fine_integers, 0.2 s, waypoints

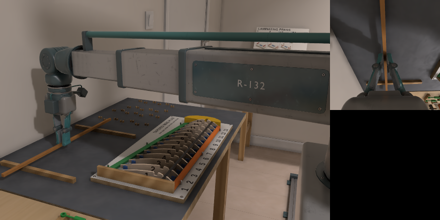R 774 -203 35, 0 0 -100, -100 1 0, 7. Camera 171 502 397, 36 -89 -29, -92 -39 2
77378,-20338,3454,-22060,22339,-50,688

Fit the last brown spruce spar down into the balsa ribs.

71841,-22649,8454,-22057,22339,-59,0
